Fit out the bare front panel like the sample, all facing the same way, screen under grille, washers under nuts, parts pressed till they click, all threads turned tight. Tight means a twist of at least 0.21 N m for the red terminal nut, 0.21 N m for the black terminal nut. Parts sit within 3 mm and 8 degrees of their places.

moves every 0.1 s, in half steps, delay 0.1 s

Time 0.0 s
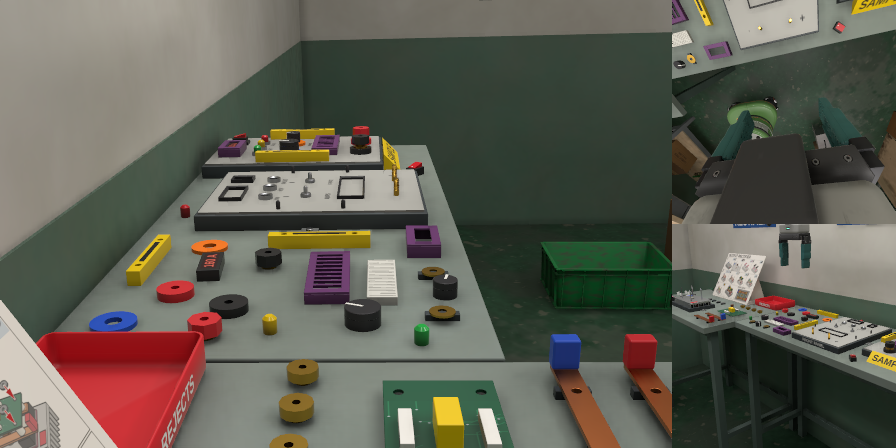C518 R549507518500600500504500600094e530456437

hold
B501497501
B504488502
B508477504
B513466507
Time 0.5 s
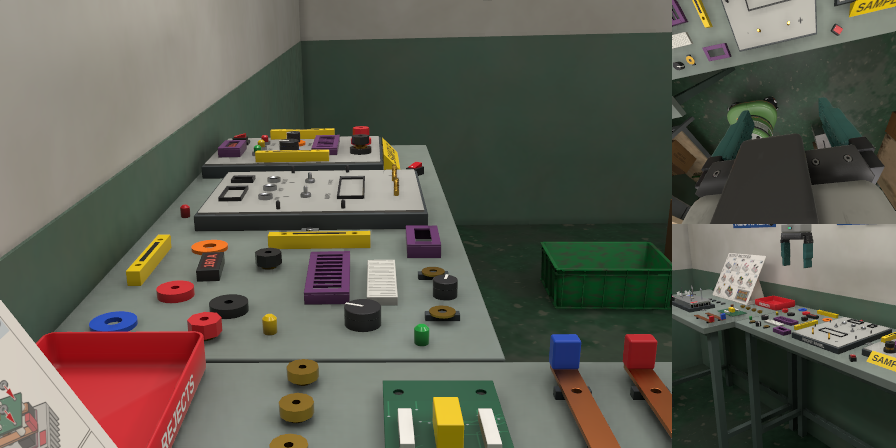C518 R546507523500600500503500600094e529456441

B516456509
B518449510
B520444510
B522441511
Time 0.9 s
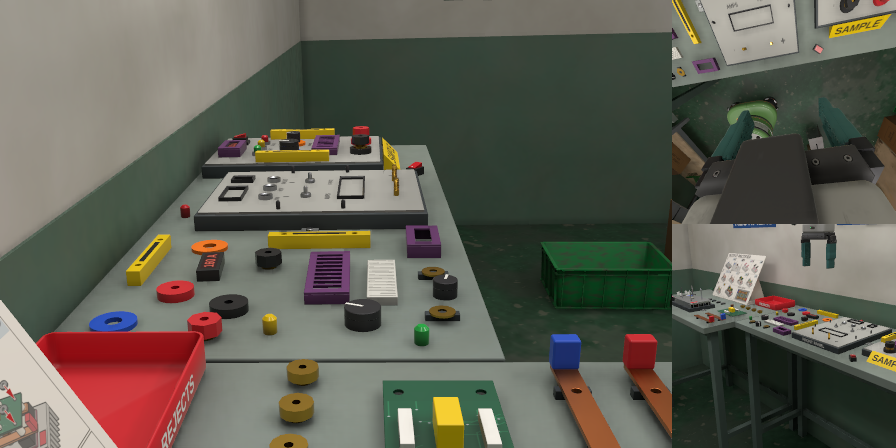C518 R535507542500600500500500600094e520456459

B522440511
B521442511
B519447510
B517454509
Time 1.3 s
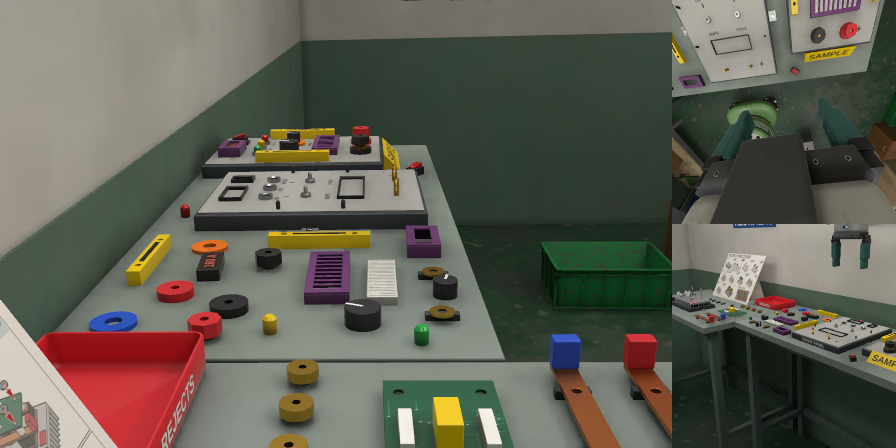C518 R523507559500600500497500600094e510456478

B514462507
B510472506
B506483504
hold
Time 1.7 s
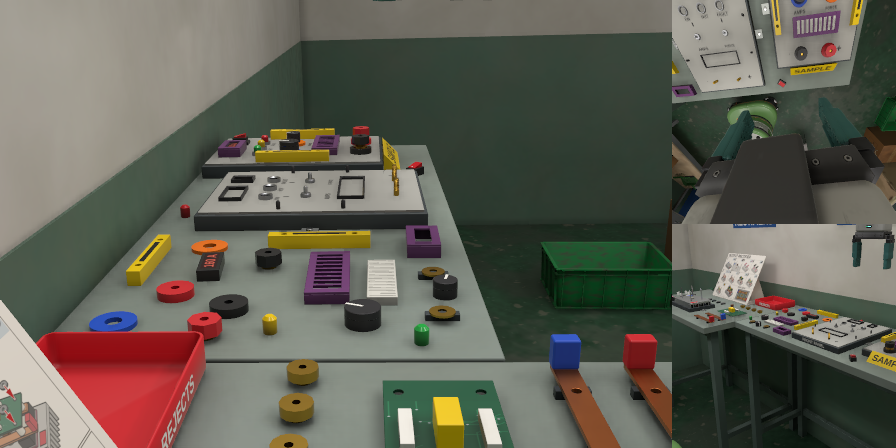C518 R516507569500600500495500600094e505456488

hold
hold
hold
R501506490500504500500
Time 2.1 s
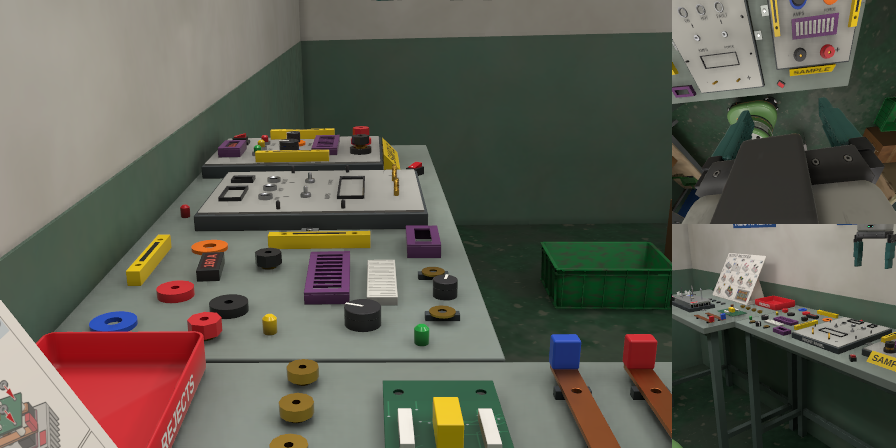C518 R516507569500600500496500600094e505456488

R500514474500510500500
R496536440500522500500
R493556405500534500460e487532403
R492570379500542500460e490536379
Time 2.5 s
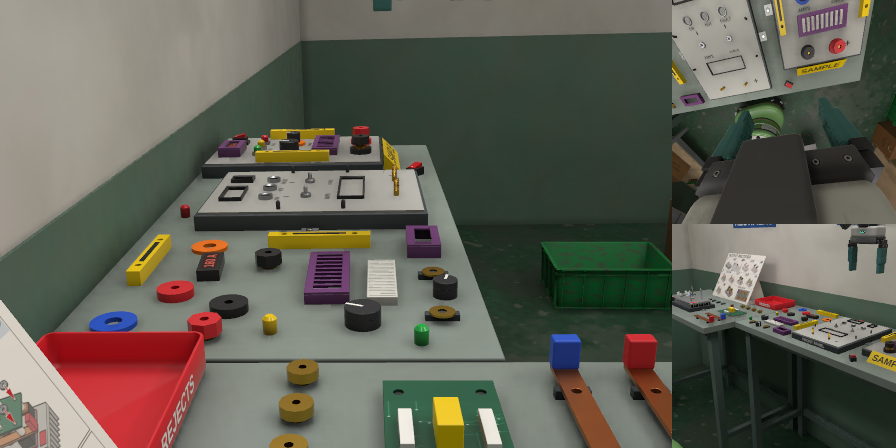C518 R515517554500600500515500599094e503461475

R493572369500548500460e499534368
R493574365500550500500e512534362
R494572363498548500500e522528365
R496570363498548498460e530518366
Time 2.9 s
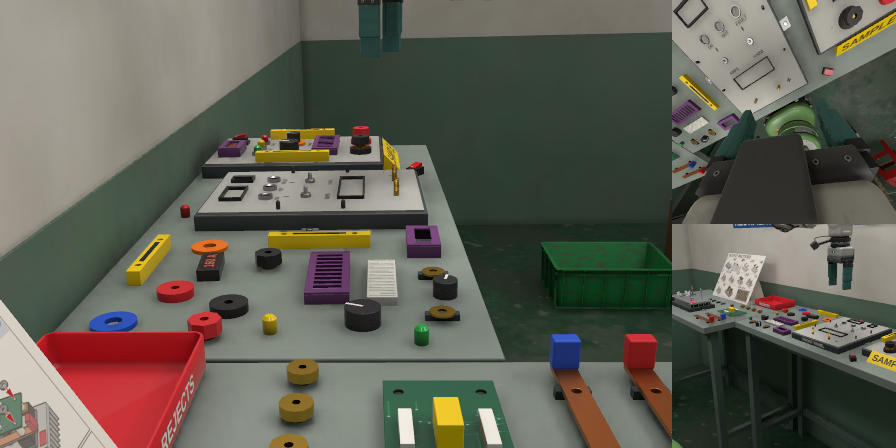C518 R514532525500600500549500587074e505468446

R493566365498550498461e535504368
R491564365498550500500e543496373
R491562365500548500500e553492377
R493560365500548500500e556482386
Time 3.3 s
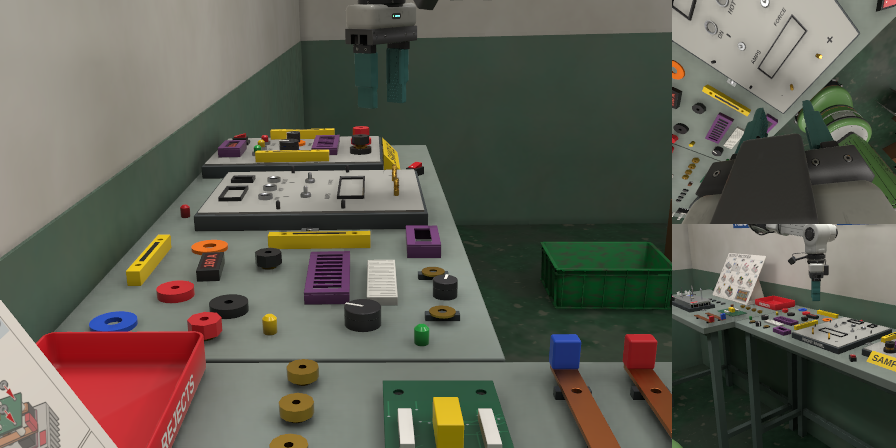C518 R513545500500600501574500568043e515468419

R493558365498550500500
R493554365498550500500
R491552365500550500500e564468412
R492548363500550500500e561462424
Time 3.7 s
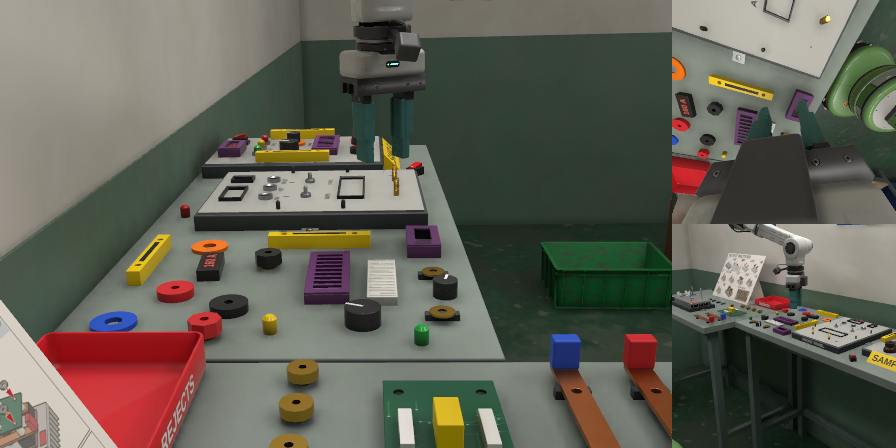C518 R512557471500600500593500537040e528462398

R493546365500550500500e559464436
R495542375500546500500e552470450
R494540391500540500500e545482461
R495534425500528500500e540506473
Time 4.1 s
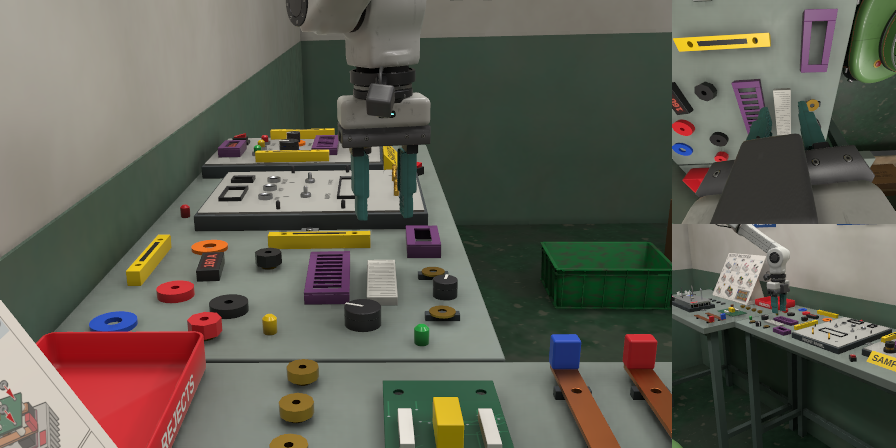C518 R510566444500600500600500504040e540456386

R497530460500516500500e535528482
R499522484e520530495
R500516496e508518501
R500508502
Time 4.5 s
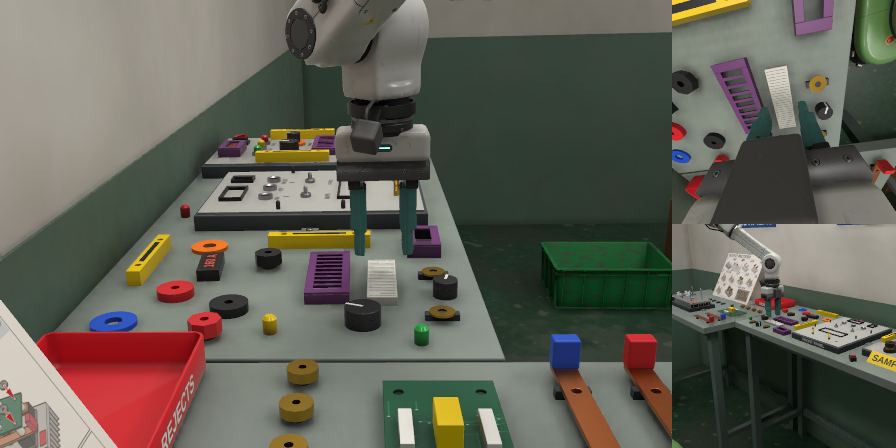C518 R510572439500600500600500497040e545461384

R500504500
hold
R500500500
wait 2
R498512500
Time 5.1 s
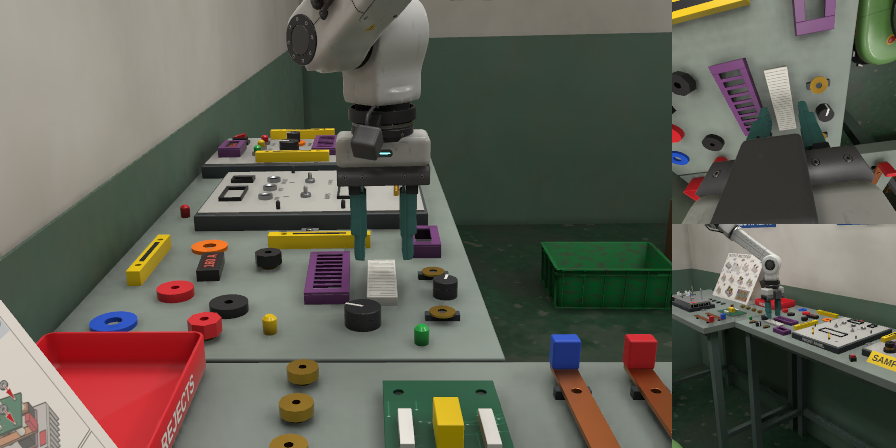C518 R510572439500600500600500497040e545461384

R496524500
R498530500
R500526500
R502516500
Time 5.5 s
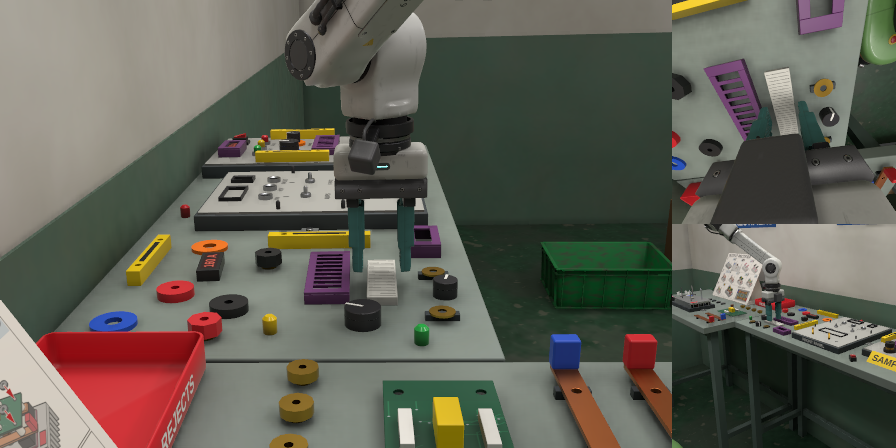C518 R509578439500600500600500497040e544466386

R500508502e510516499
R500502500e510514499
Re506506498
hold
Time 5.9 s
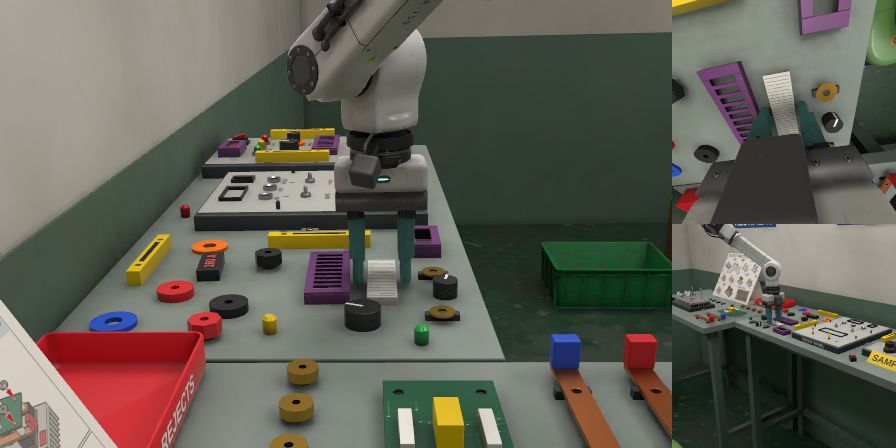C518 R510579439500600500600500497040e546468386

R500500502500500500490
hold
hold
hold
hold
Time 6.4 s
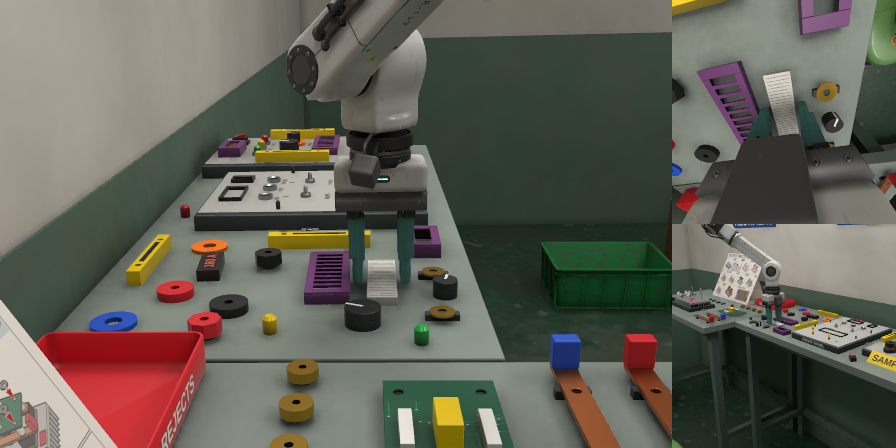C518 R509579439500600500600500497032e546468386

hold
R500500500500500500497
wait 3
R501488508
R498476524
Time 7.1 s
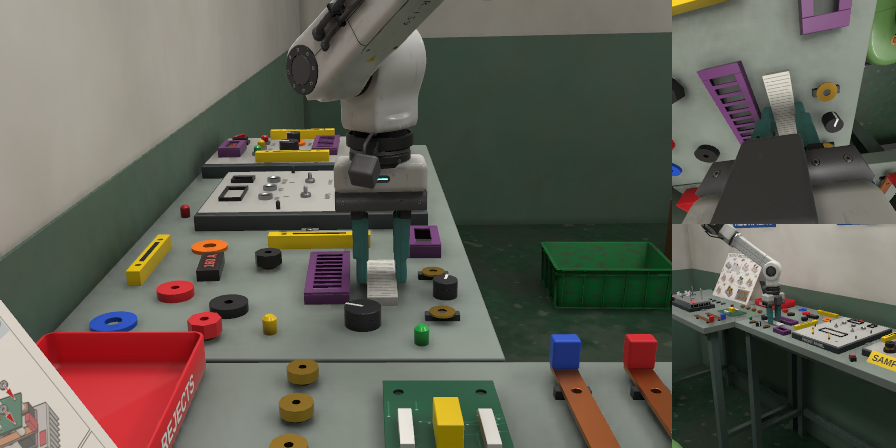C518 R510578439500600500600500497031e546468386

R494456558
R492442588
R490452610
R489474622e429518567
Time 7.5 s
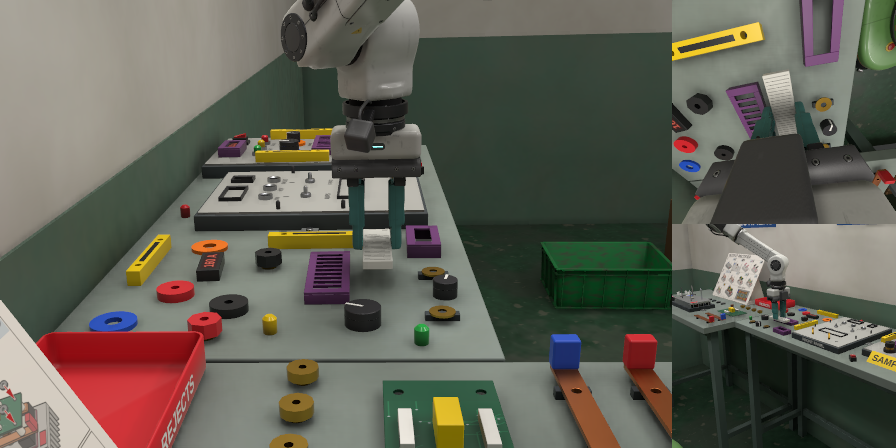C518 R508569453500600500600500497031e537466392

R489490628e426528581
R489496626e434534590
R489500624e441536594
R489500626e445532600
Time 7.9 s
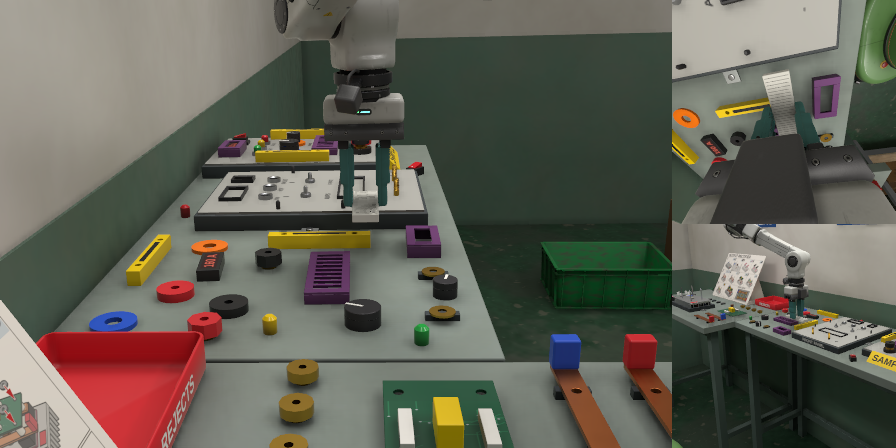C518 R505567479501600500600499497031e522473410

R491500626e451528605
R489498624e458524607
R490500616e467520604
R491500602
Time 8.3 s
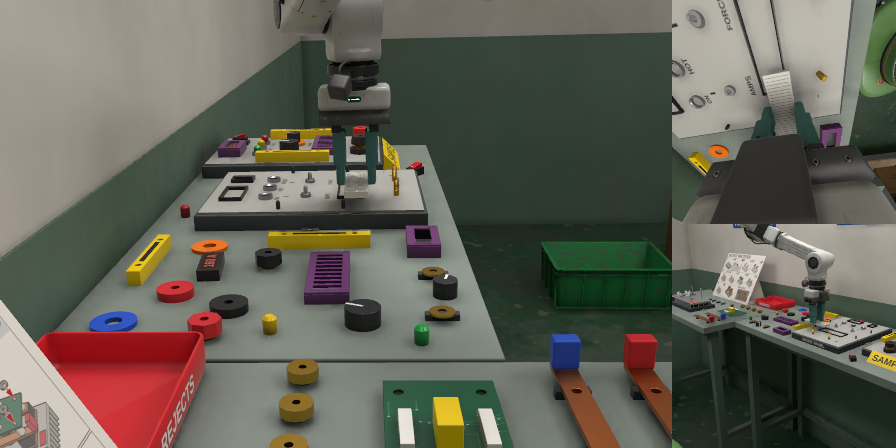C518 R503567509501600500600499497031e513478433

R495500570
R497502538
R497506514
R498510504
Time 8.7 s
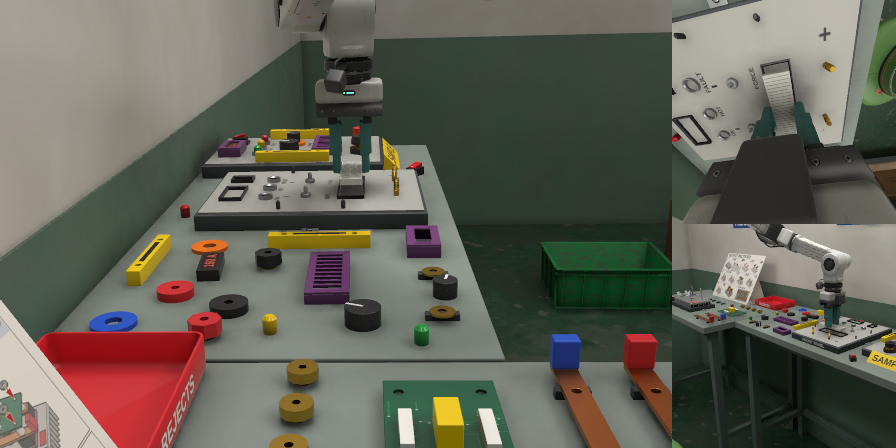C518 R502568519501600500600499497031e511480442

R500508500
hold
R500502500500500502500
hold
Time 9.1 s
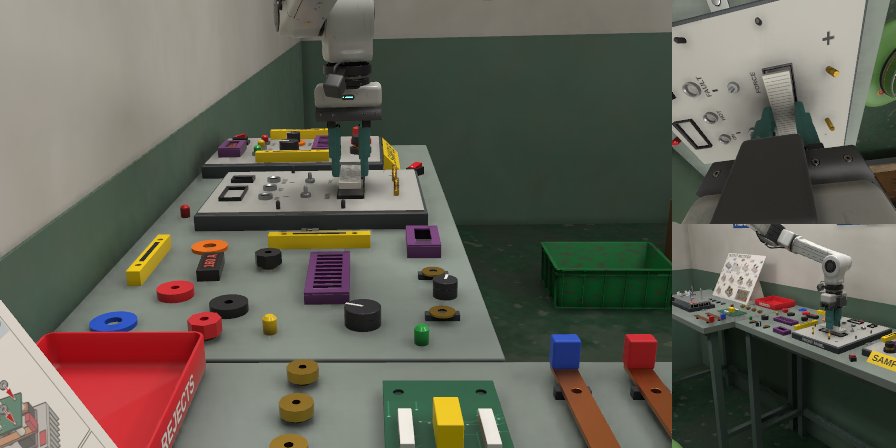C518 R502569519500600500600500497031e511481442

R502500500
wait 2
R500498500
hold
R500496500
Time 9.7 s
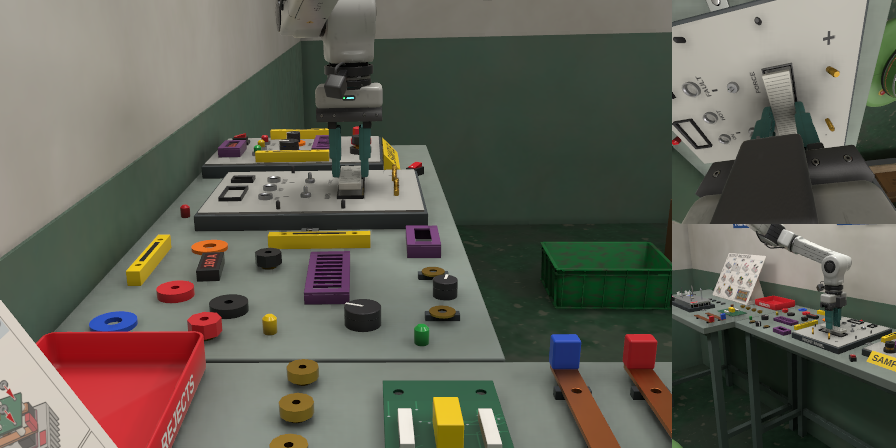C518 R502569519500600500600500497031e511481442

hold
hold
hold
R502506500
R502512500
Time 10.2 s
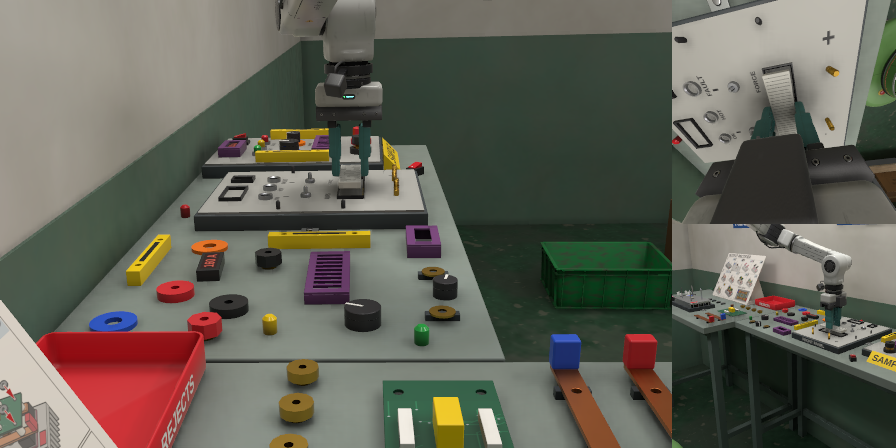C518 R502570519500600500600500497031e511481442

R502514500
R500512500
R500510500
R500508500
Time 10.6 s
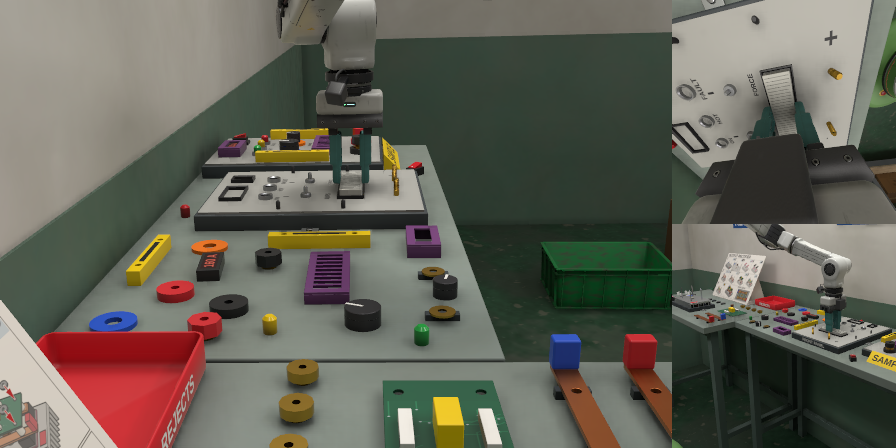C518 R502572519500600500600500497031e512483443

hold
hold
R500500500
hold
hold
hold
R500500500500500500507
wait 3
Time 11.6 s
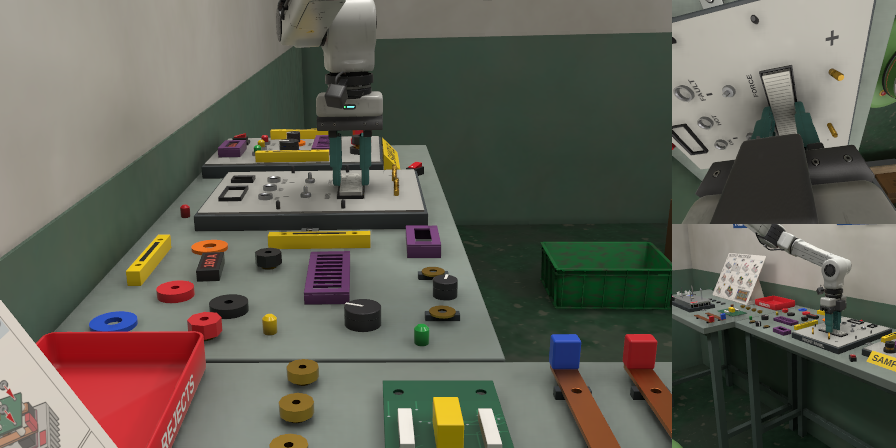C518 R502573519500600500600500497038e512483443

hold
hold
R500496496
R499486486
R497474462500500500517
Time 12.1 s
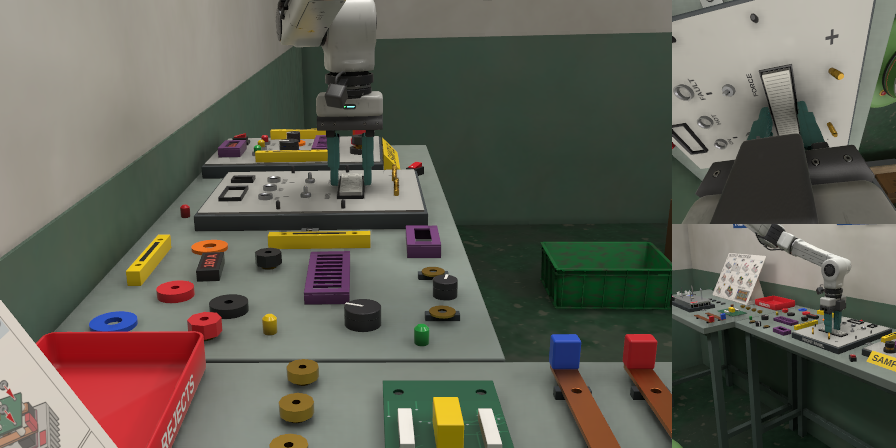C518 R502571518500600500600500497038e512482442

R491460423
R490458389e520462393
R487472369e532460382
R488490361500498498500e546466385
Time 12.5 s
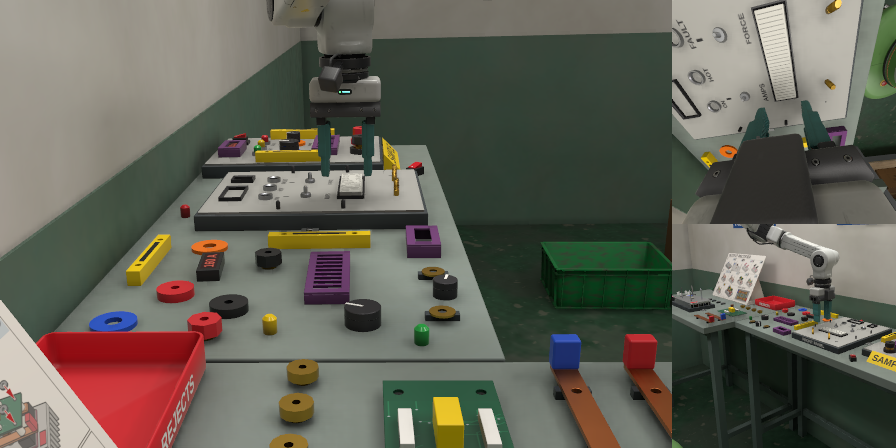C518 R499564493500600500600500497055e516475421

R488498355e556468390
R488500355e561468398
R486500357e565468408
R486506361498498500500e566474420
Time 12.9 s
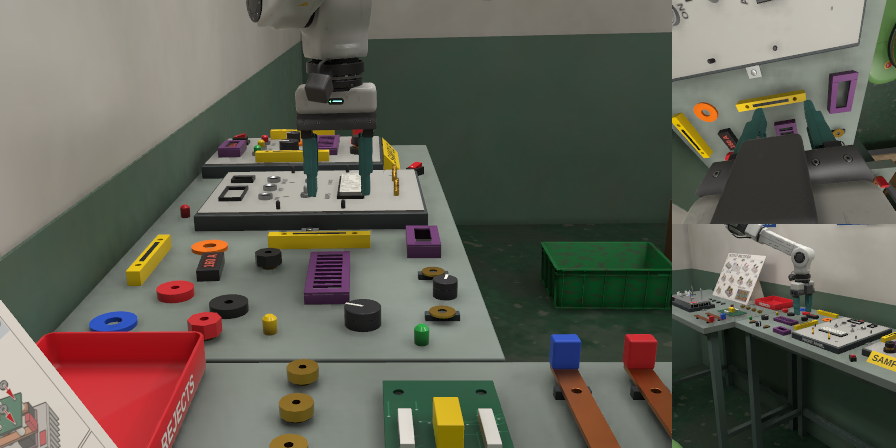C518 R497564466500600501600500498055e530468399

R487522371e561486438
R490534393e551500457
R493536431e531510480
R498530466e514514495
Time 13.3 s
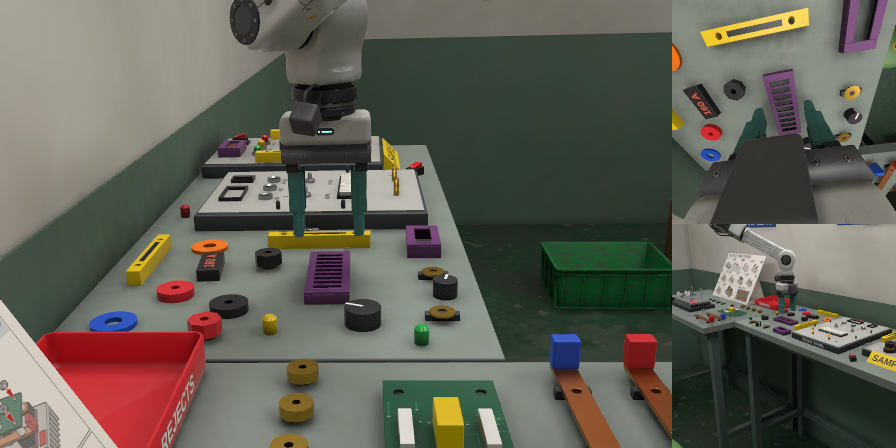C518 R495570443500600500600500499055e540468390

R499518490e504508500
hold
R500500502
hold
hold
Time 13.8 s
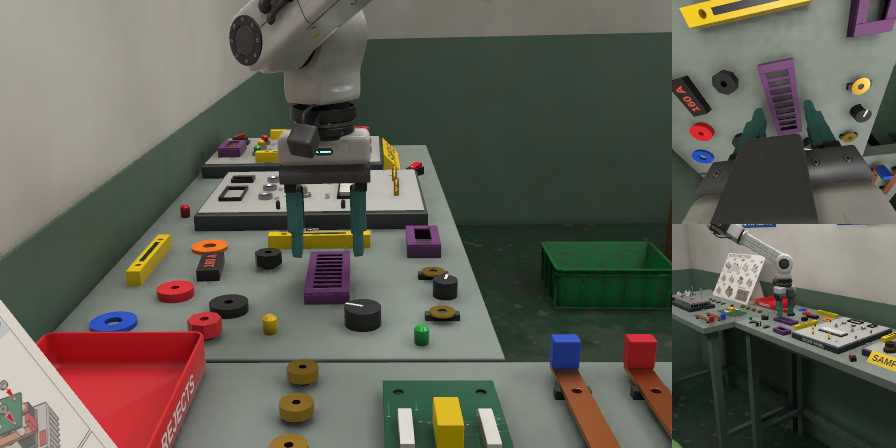C518 R495572442500600500600500499055e541469390

hold
R500514500
R500528500
R500534502
R500528500
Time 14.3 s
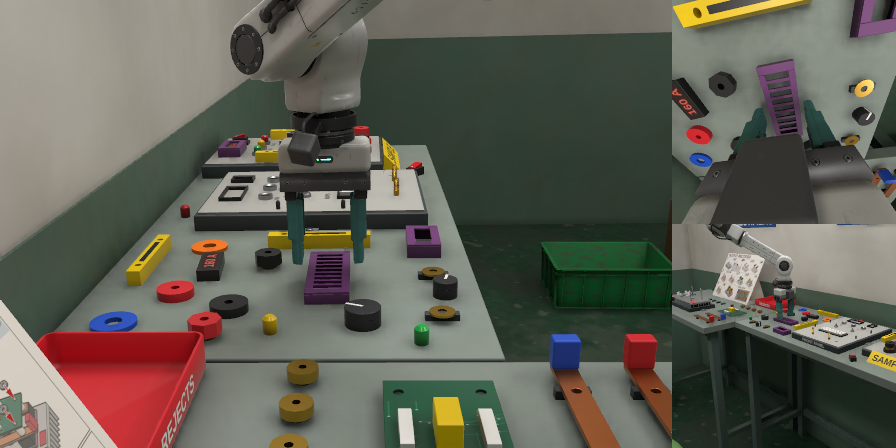C518 R495576442500600500600500499055e541472391

R500518500
R502508500
R500502500
hold
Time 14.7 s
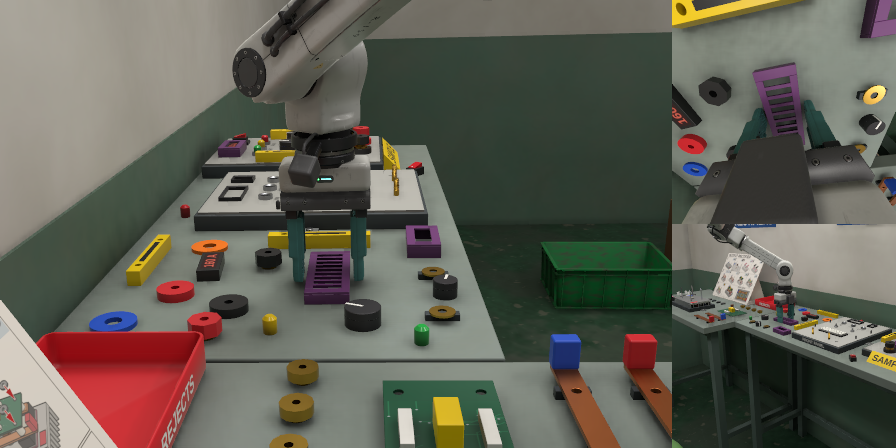C518 R495580442500600500600500499055e541474392

R500500500500500500460
R500500500500500500460
R500500500500500500460
hold
R500498500500500500460
